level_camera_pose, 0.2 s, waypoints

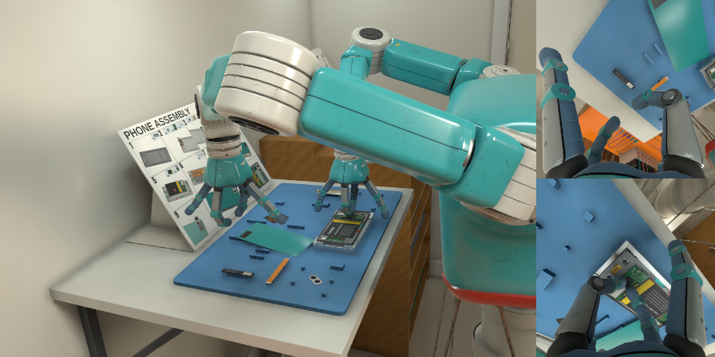R 144 437 969, 0 100 0, -42 0 -91, 3, tips 0 -9 121, 76 0 122, 0 8 121, -75 0 122. L -94 355 787, 1 100 0, 42 0 91, 26, tips 0 20 111, 94 0 110, 0 -20 111, -96 0 109. Base. Camera 480, -3 33 94, 100 9 0
R536609492500600500458500409003t500500500i500500500m500500500r500500500 L477589447501600500542500591026t500500500i500500500m500500500r500500500 B500500500

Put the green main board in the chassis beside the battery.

R536609492500600500458500409000t500501499i505500497m500499499r494500497 L477589447500600499542500591026i501500499r501500500
